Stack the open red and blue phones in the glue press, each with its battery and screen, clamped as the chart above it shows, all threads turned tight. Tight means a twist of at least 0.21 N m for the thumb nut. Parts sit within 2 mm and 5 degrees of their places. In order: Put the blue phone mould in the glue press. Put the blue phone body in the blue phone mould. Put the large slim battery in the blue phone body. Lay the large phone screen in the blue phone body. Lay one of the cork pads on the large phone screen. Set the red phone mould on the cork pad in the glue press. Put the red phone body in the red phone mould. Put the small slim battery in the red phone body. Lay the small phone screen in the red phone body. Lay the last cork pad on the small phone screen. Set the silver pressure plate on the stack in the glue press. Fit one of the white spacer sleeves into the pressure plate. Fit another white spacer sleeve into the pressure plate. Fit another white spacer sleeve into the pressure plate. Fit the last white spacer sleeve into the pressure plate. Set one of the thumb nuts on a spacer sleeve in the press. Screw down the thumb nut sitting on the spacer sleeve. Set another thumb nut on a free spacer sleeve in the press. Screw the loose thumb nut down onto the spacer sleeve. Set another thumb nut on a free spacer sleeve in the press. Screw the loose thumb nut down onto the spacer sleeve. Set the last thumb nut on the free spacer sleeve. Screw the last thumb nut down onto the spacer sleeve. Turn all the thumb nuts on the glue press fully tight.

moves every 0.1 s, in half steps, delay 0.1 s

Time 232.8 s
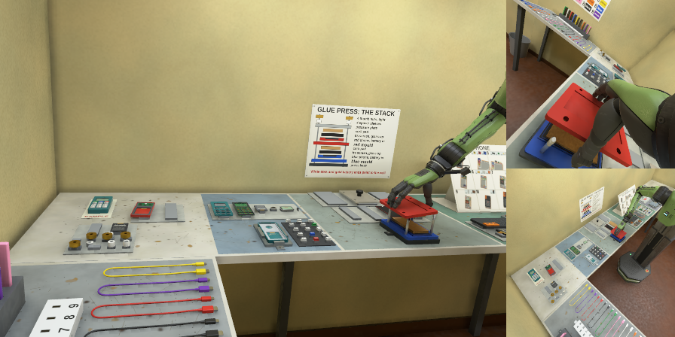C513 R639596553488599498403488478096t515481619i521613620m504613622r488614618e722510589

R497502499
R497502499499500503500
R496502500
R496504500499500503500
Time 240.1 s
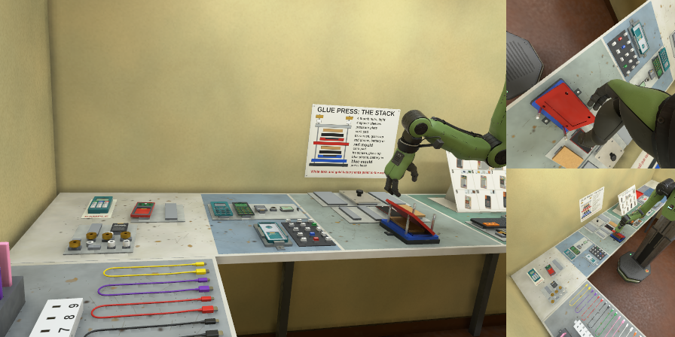C513 R631577552551570549426565484058t515510624i523584626m506583625r490540566e692541544

R500516500e501520502
R500532500e500534500
R500546500e502542499
R500554500e504544498
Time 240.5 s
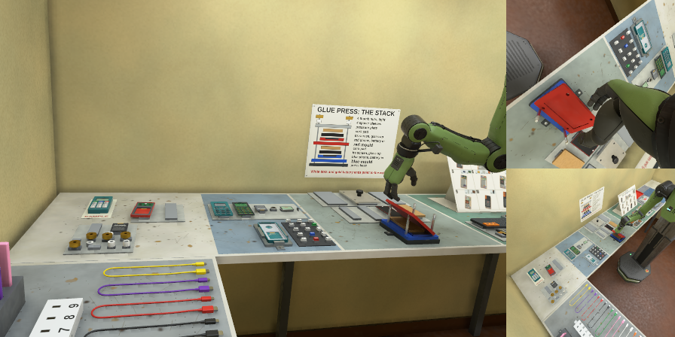C513 R631583553551570550426565484059t515510624i523584626m506583625r490540566e693547544

R499550498e502544499
R499544498e502544499
R499542498e500542500
R500536500e500542500
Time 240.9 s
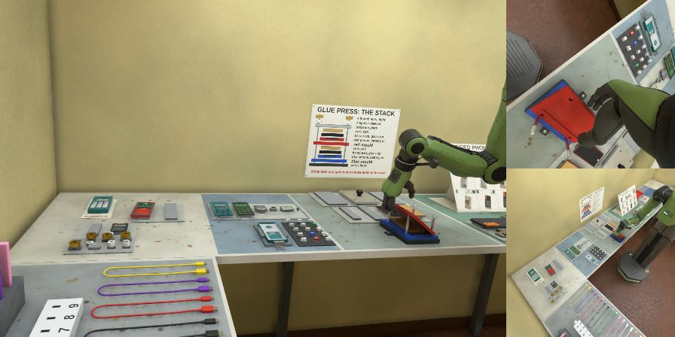C513 R631594553551571549426565484059t515510624i523584626m506583625r490540566e693557544

R500524500e497538503
hold
hold
hold
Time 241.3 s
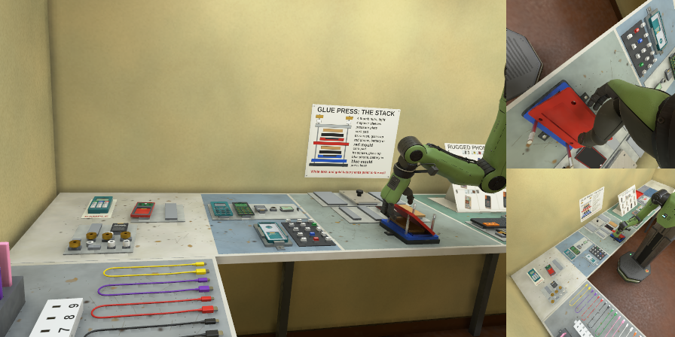C513 R630597553551570550426565484059t515510624i523584626m506583625r490540566e692562544

hold
hold
Rt500506500i500496500m500495500
hold
Ri500496500m500495500
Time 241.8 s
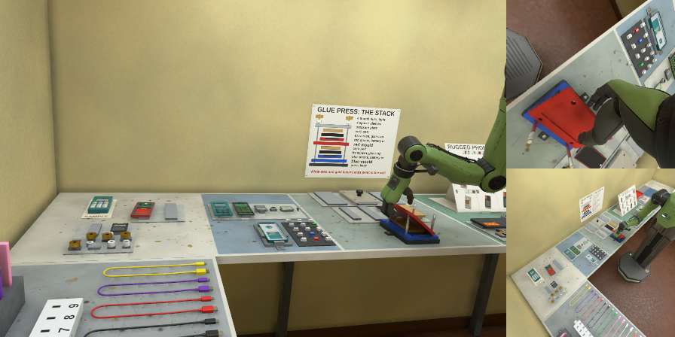C513 R630597553551570550426565484052t515514624i523581626m506580626r490540566e692561544

Rt500504500i500495500m500495500
Rt500504500i500495500m500495500
Ri500495500m500495500
Rt500504500i500494500m500495500
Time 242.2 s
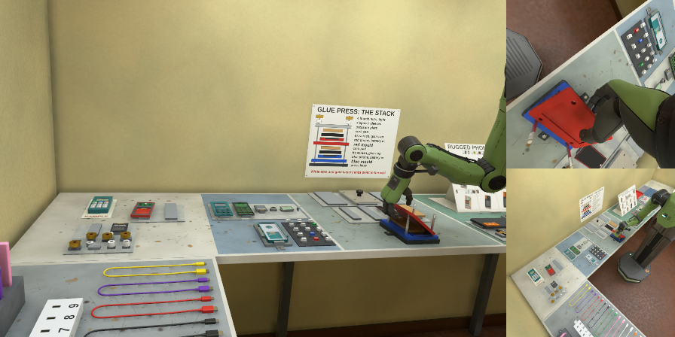C513 R631597553551570550426565484041t515519624i523575626m506574625r490540566e692561544

Rt500504500i500494500m500495500
Rt500504500i500494500m500495500
Rt500504500i500494500m500495500
Rt500504500i500494500m500495500
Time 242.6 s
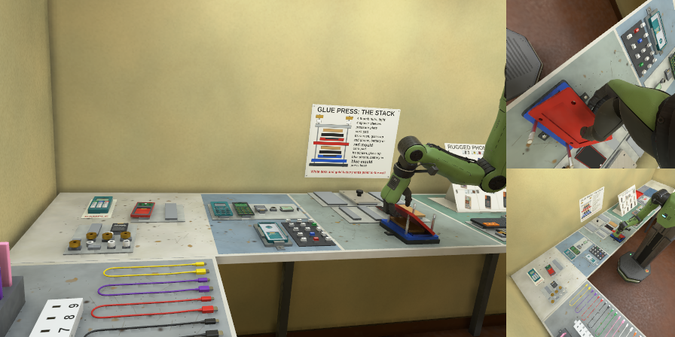C513 R631597553551570550426565484030t515523624i523568626m506568626r490540566e692561544

Rt500504500i500494500m500495500
Rt499505500i500494500m500494500
Rt499505500i500494500m500494500
Rt500505500i500493500m500494500
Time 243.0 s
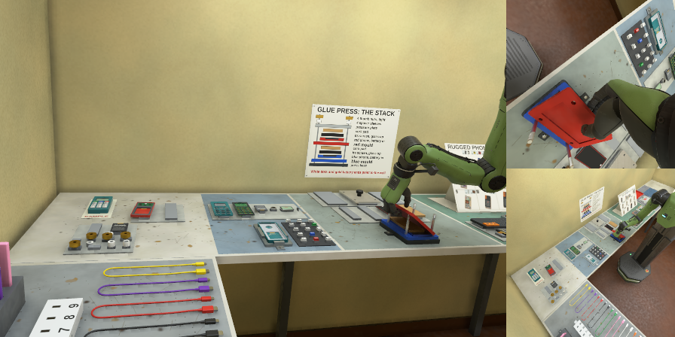C513 R631597553551570550426565484018t515528624i523561626m506561626r490540566e692561544

Rt500505500i500493500m500494500
Rt500505500i500493500m500499500
Rt500505500i500494499m500500499
Rt500505500i500497499
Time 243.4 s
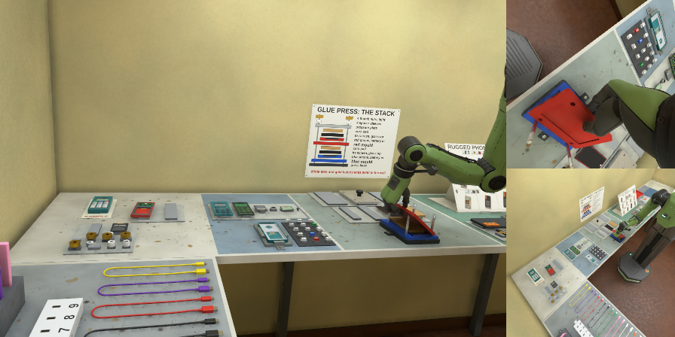C513 R630597553551570550426565484008t515533625i524554626m506558625r490540566e692562544

Rt500504499i499495498m500497499
Rt501511496i498491497m500493498r500500498
Rt502518493i497487495m499490496r500500497
Rt502521492i497486495m499490496
Rt502522492r500500497
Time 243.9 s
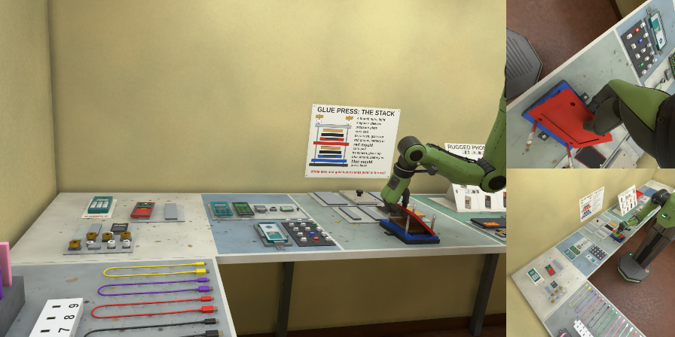C513 R631597553551570550426565484005t515535624i524553626m506555625r490540564e692561544

Rr500500497
hold
Rr500500497
hold
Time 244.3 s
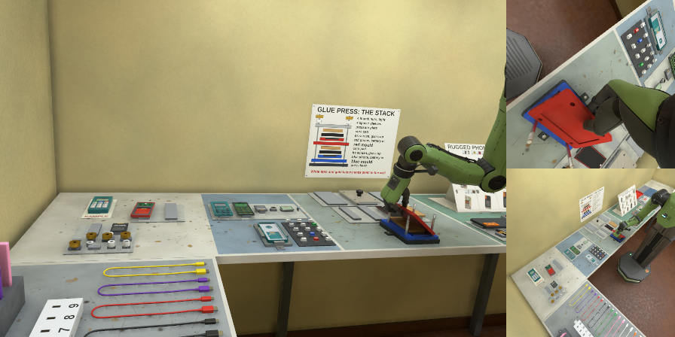C513 R630597553551570550426565484004t515535624i525552626m506555625r490540561e692561544

Rt503522491i495487494r500501497
hold
hold
R500498500t503521492r500501498
R499486498e502486499
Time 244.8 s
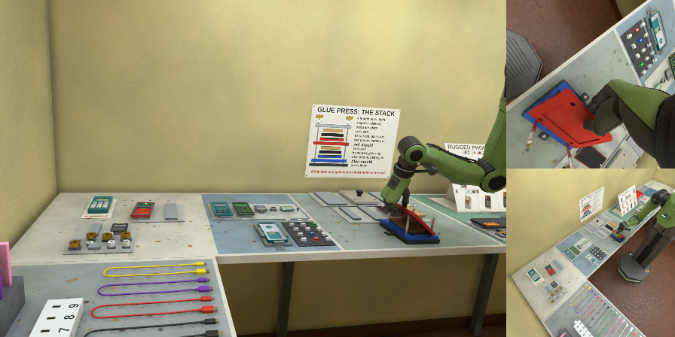C513 R631597553551570550426565484004t515535624i524553626m506555625r490541557e692561544

R499468498e502468499
R499458498e502458499
R500462500e500462500
R500474500e502474499
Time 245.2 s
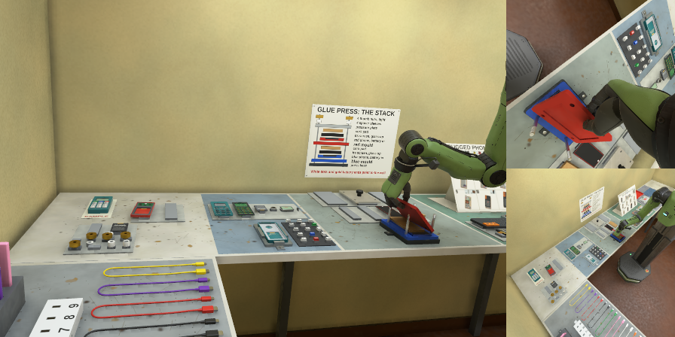C513 R630590552551571550426565484004t515535624i524553626m506554625r490542556e692554544

R500490500
hold
hold
hold
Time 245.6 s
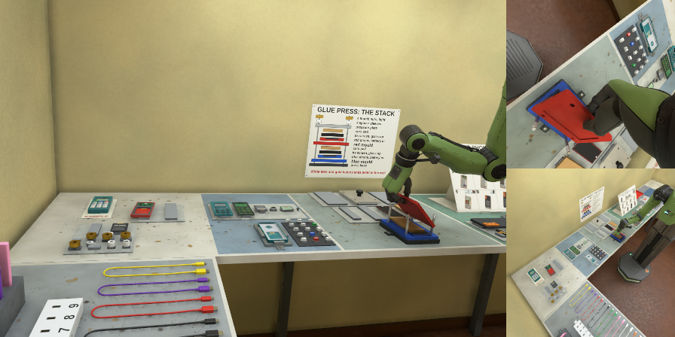C513 R630588552551571549426565484004t515535624i524552626m506554625r490542556e692553544

hold
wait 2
R500494500
R500484500e501486502
R500468500e500468500
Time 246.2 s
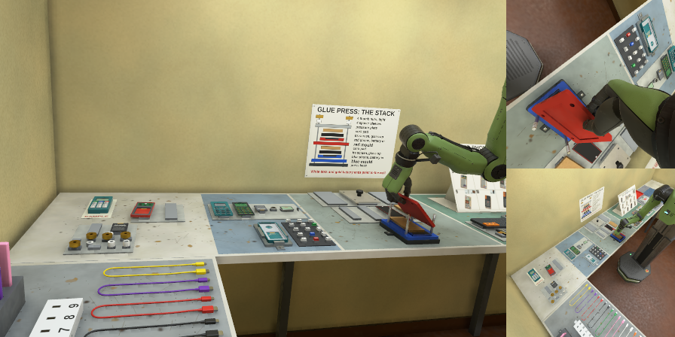C513 R630587552551571550426565484004t515535624i524553626m506554625r490542556e692552544

R500452500e500456500
R500444500e496454502
R500446500e499454503
R500450500e500454500
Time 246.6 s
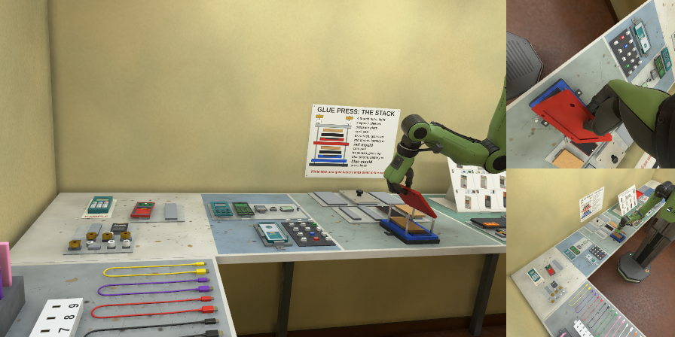C513 R630577552551570550426565484004t515535624i524552626m506554625r490542556e692542545

R501454502e500454500
R500456500e500456500
R500460500t502522491r500501500e502456499
R500470500e504460498
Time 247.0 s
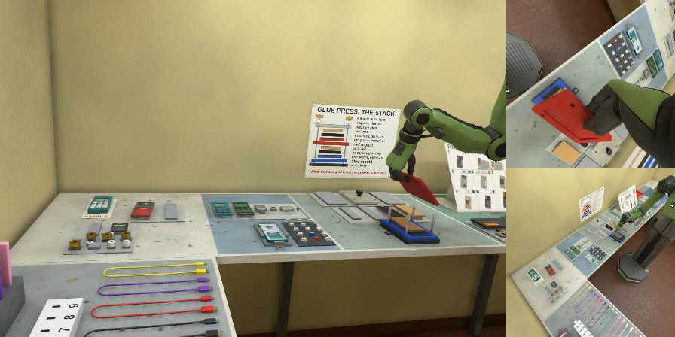C513 R630567552551570550426565484004t515535624i524552626m506554625r490542556e692532544

hold
hold
hold
hold
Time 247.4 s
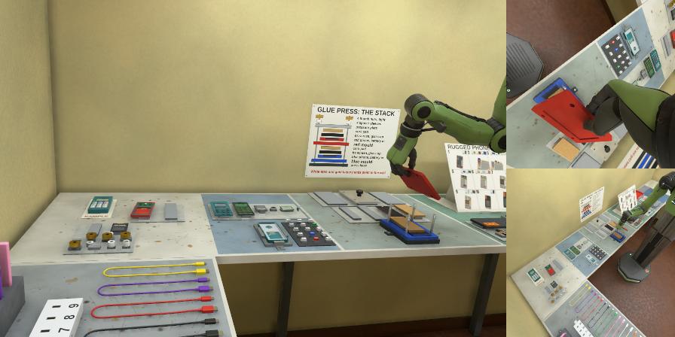C513 R631565553551571549426565484004t515535624i524552626m506554625r490543556e692530544

hold
R483502510502504499500
R461510522504508498500
R445516533503512497500
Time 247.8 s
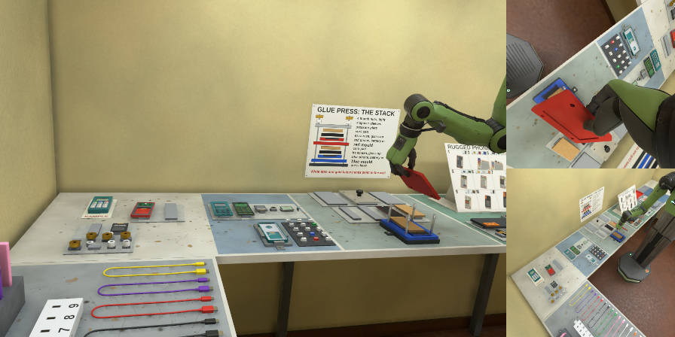C513 R628566554552570549425565486004t515535624i524552626m506554625r490543556e688530545

R438520538503514497500
R435520542503514497500
R439520545503516497500
R442520546503516497500
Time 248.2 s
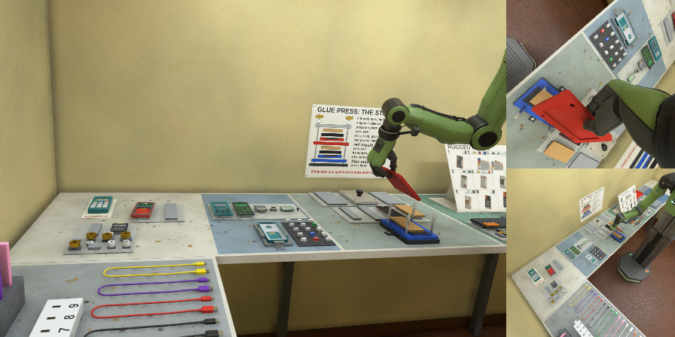C513 R615570562559567545427568495004t515535624i524552626m506554625r490543556e674528547

R442522548503518497500
R443524549501518497500
R446526550501520497500
R452528550501522497500
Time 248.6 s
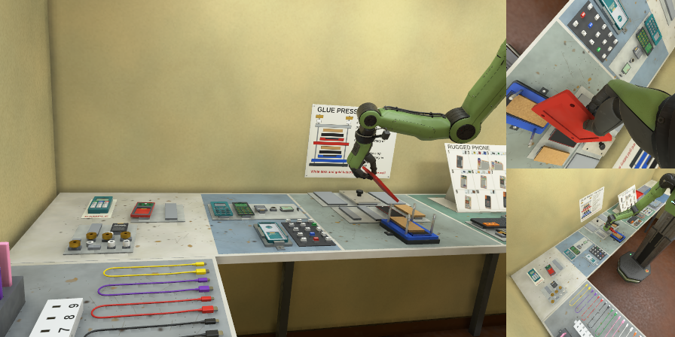C513 R604575572567565537429570506004t515535624i524552626m506554625r490543556e658522549

R459528547498522496500
R468528541498520496500
R473526534497520497500
R483524525497518497500
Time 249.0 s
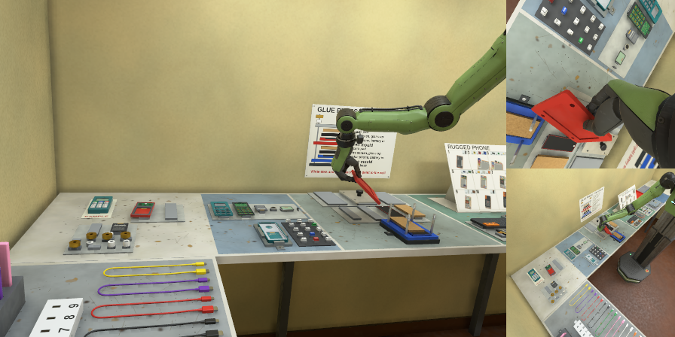C513 R596581581574563525433572516004t515535624i524552626m506554625r490543556e642513550

R490520517497516499500
R497514512497512499500
R499508507497508499500
R499504503
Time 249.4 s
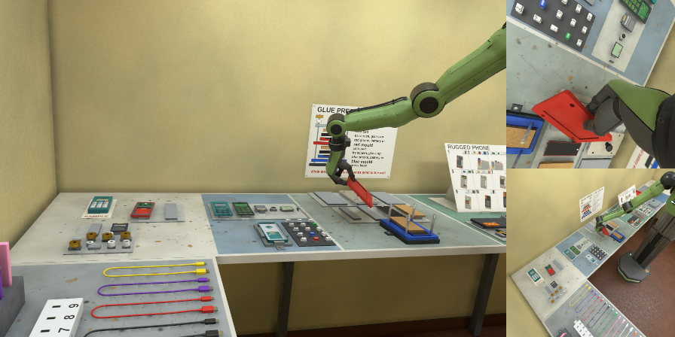C513 R594585585577563515436574521004t515535624i524552626m506554625r490543556e633505551

hold
hold
R500498500500500500500
hold
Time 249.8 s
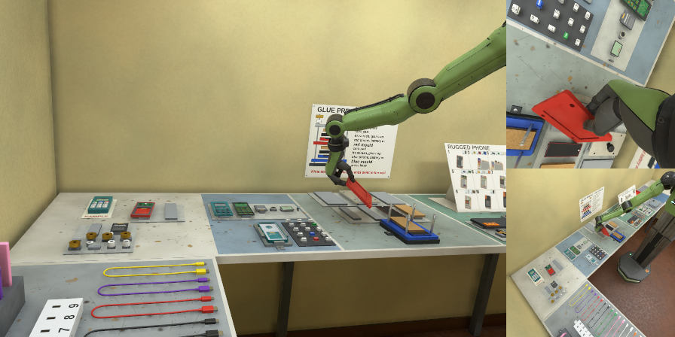C513 R594586585577563514436574521004t515535624i524552626m506554625r490543556e632504551

hold
hold
R502504499
R502516499e502518499
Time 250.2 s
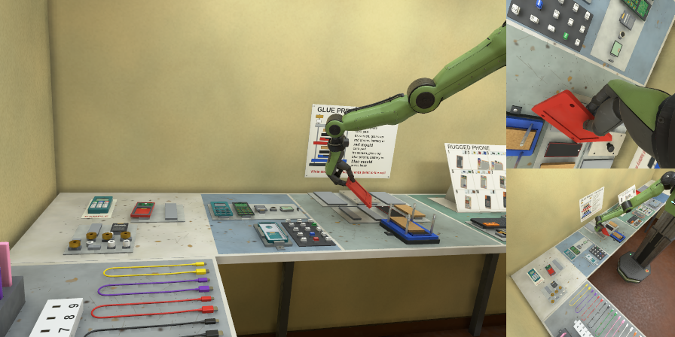C513 R594586585577563514436574521004t515535624i524552626m506554625r490543556e632504551

R499534498e502536499
R499548498e500546500
R498552501e496542500
R500550500e497542499
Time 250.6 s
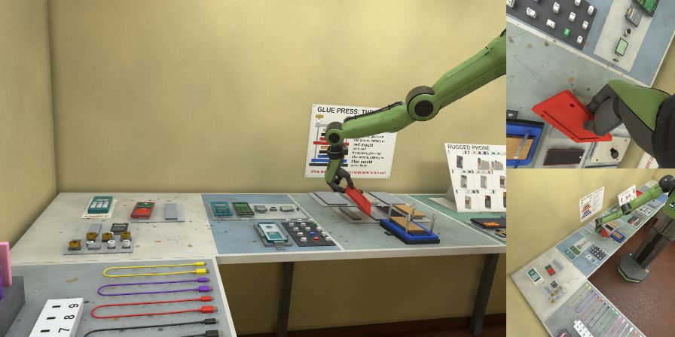C513 R594595585576563514436573521004t515535624i524552626m506554625r490543556e632512551

R500540500e503548501
R499524498e505540502
hold
R500500500
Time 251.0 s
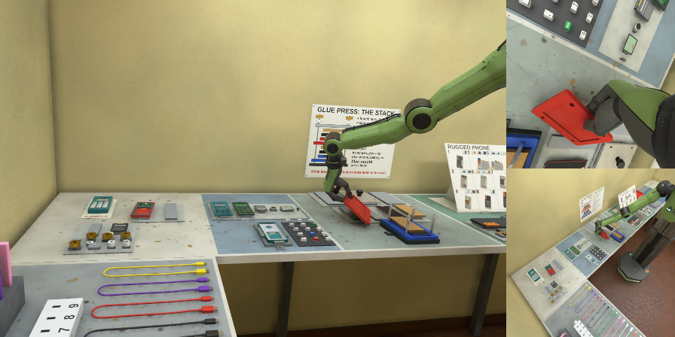C513 R593601585577563514436574521004t515535624i524552626m506554625r490543556e633520551

hold
hold
hold
Rt501518494i497489496m500494497
Rt501515495i497490497m500495498
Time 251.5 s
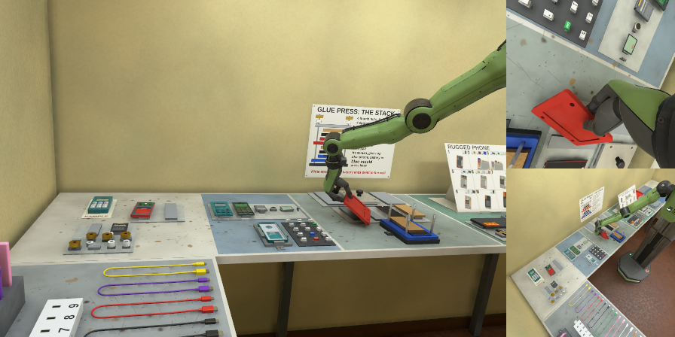C513 R594601585577563514436574521004t515535624i524553626m506554625r490543556e632520551

Rt500513496i498491497m500496498
Rt500512497i498492497m500497499
Rt500511497m500498499
R500502500i499495498
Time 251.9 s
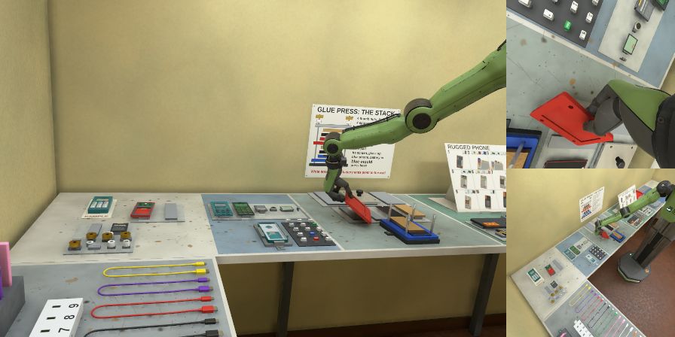C513 R594601585577563514436574522005t514532625i523550626m506553624r490543556e632520551

R500510500t502512496i499496498e502512499
R500526500m500499500e502528499
R500540500t502511497e500540500
R498540501i499497499e498540501
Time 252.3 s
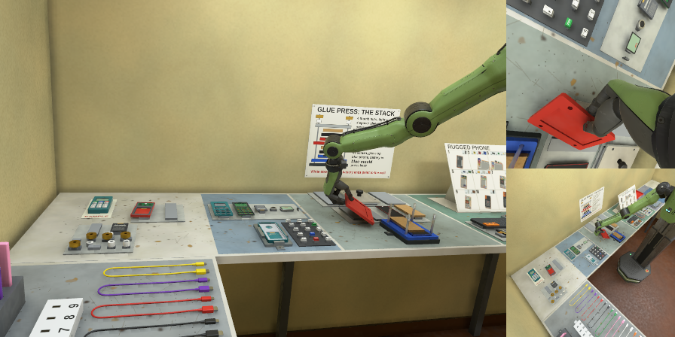C513 R594606585577563514436574522006t513531625i523551626m507554625r490543556e633525551

R497532499r500500501e497530499
hold
Rt505512497i499495498
hold
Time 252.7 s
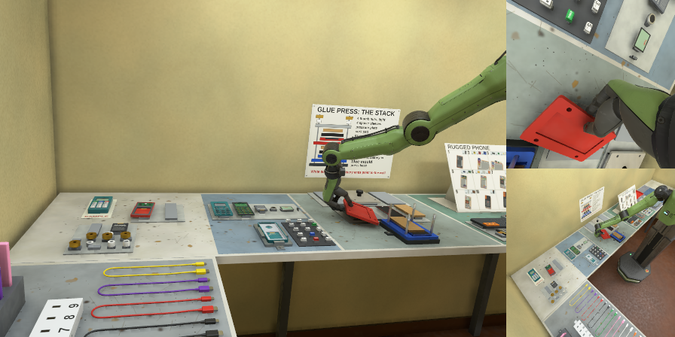C513 R594610585577562514436574522008t512531625i524552626m507554625r490543557e633529551

hold
Rt505513497
hold
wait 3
R498504501t504509498i499497499
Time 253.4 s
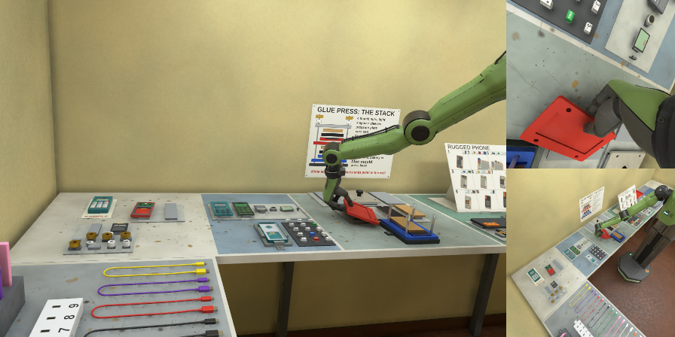C513 R594610585577562514436574522008t512530625i524551626m507554625r490543557e633529551

R500506500t501503500i500499500m500499500
R502506499t500499500i500501500m500501500
R502508499t500498500i500503501m500503500
R500508500t500497499i500506501m500504499
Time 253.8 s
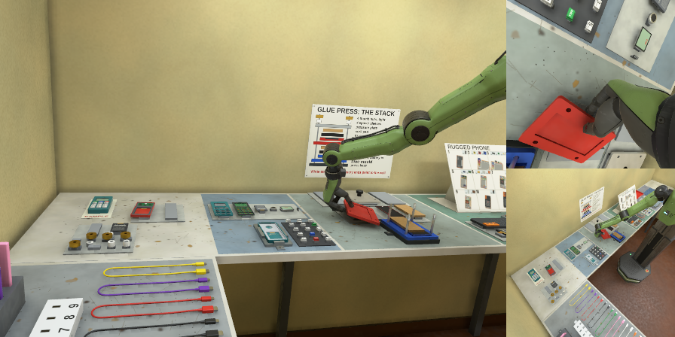C513 R595611585577562514436574522011t512528625i524552626m507555626r490543557e633529551

R500508500t501496500i500507501m500506500
R499508498499500503500t502498500i500512499m500505500r500498504
R499506498t502501500i499507497r500499505
R498500501i500513496m500504500r500499505
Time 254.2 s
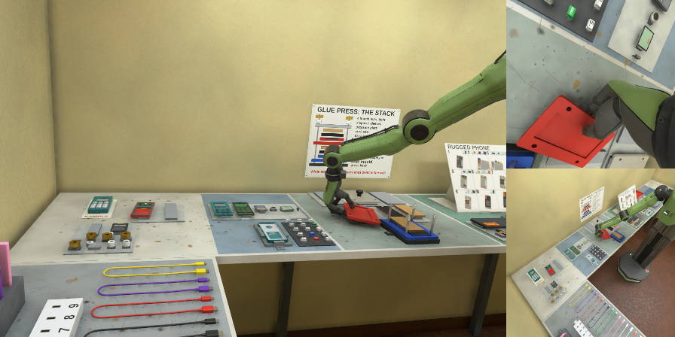C513 R595613585576563514435573521022t514526625i523561626m507562626r490542560e632528551

R496496502t501503500i500506499r500499505
R496494502t501500500i501505501m499505499
R496494500t501497499i501503501m499507499r500499503
R496494500t501496500m499507499
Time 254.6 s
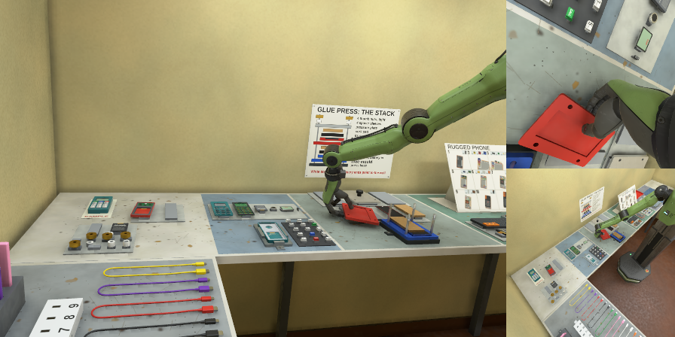C513 R594612585576563513435573521027t515527625i524568625m506569625r490541565e631527551

R496494500i500502500
R496494502t500496500i500503500m500504500r500500501
R496494502t500495500i500504500m500503500
R496494500t500495500i500506500
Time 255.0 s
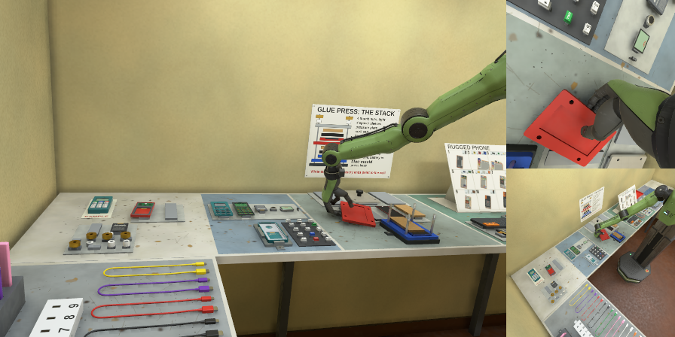C513 R593611585576564513435573521037t515522624i524572625m506575625r490540566e631527551

Rt500496500i500505500
R496496500t500496500i500504500m500502500
R496494500
Rm501502500
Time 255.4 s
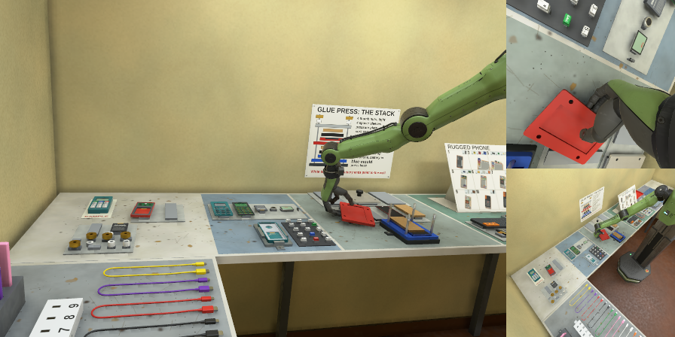C513 R592610585576564513435573521046t515517625i524578625m506578625r490540566e630526551

Rm501500500
Rt500499500
Rm500499500
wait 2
R500496500
R500482500e500482500
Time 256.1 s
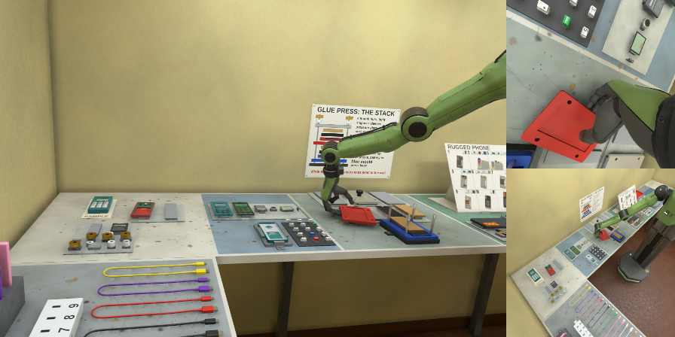C513 R592609585576564513435573521047t515516625i524578625m507578625r490540566e631527551

R500466500e500466500
R502454499e503460501
R504456498e502458499
R502464499e497456499
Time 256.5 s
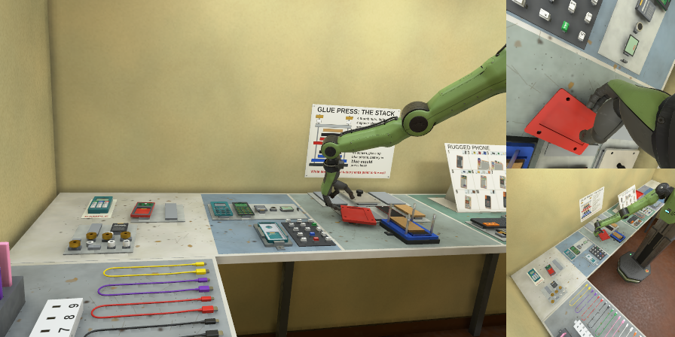C513 R592602585576563514435573521047t515516625i524578625m507578625r490540566e631519551

R500480500e496472500
Re500492500
hold
hold
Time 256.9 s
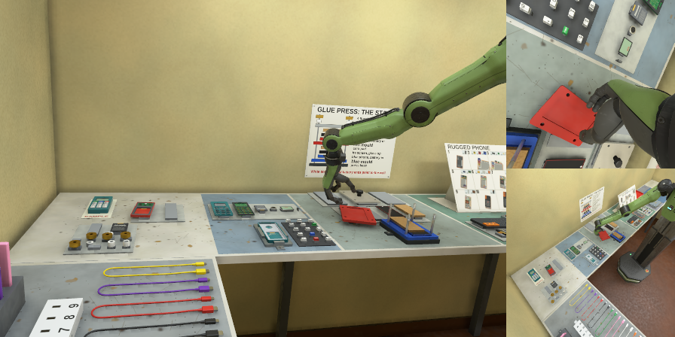C513 R592598585576564513435573521047t515516625i524578625m507578625r490540566e631515551

hold
R501496497505502502500t500498500i500501500m500502500
R506492495509504505500t500491500i500508500m500509500
R514488492512508508500
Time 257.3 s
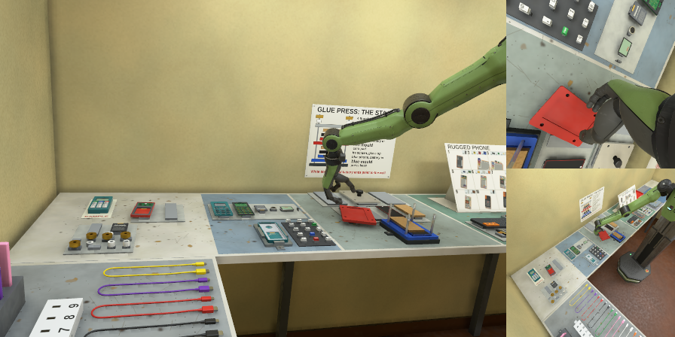C513 R592598585575564514434572523049t515515625i524578625m507579625r490540566e635520551

R519482489514510511500
R525478487515510515500
R529474482515510519500
R533472481515508524500
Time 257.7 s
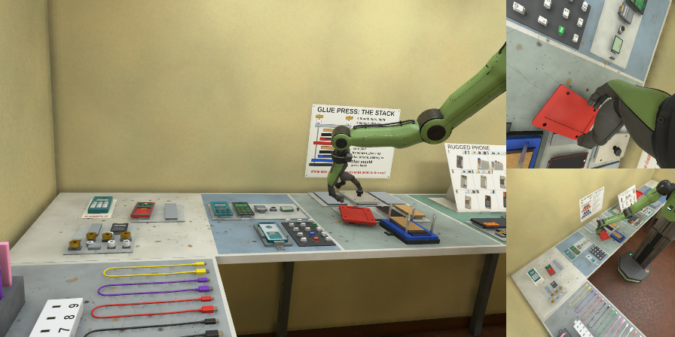C513 R596594583570570516430562535064t515507625i524586625m507586625r490540566e652531552

R537468479514504527500
R542466477512496527500
R543466474511488530500
R544468472509480529500
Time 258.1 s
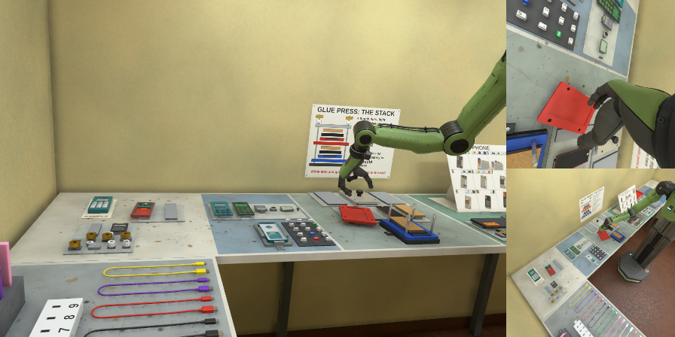C513 R604588578555580524419543540064t515507625i524586625m507586625r490540566e674537556

R543470474508474527500
R541476475506472524500
R541478475505470522500
R544480472503468521500
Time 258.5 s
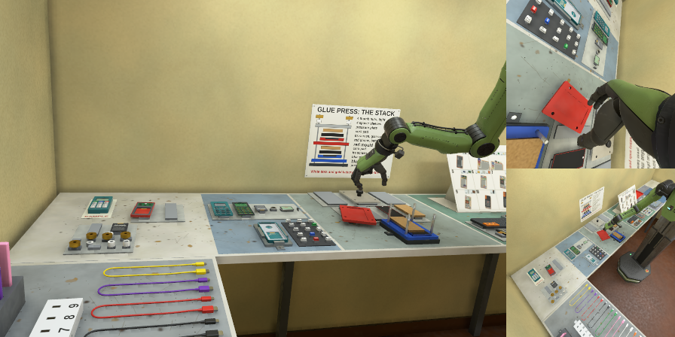C513 R613582573532587537406524526064t515507625i524586625m507586625r490540566e695535562

R550482469501468522500
R559486465495470522500
R566488462487474521500
R569494463478478519500
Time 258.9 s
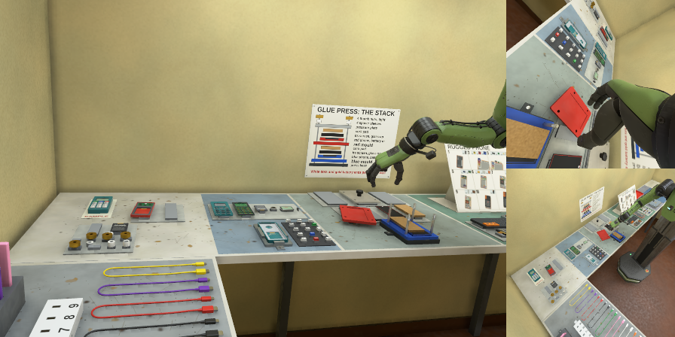C513 R623579567509591540400508503065t515507625i524586625m507586625r490540566e715522572

R562498468469482514500
R550500475465484509500
R539502480464486503500
R527502488471486498500
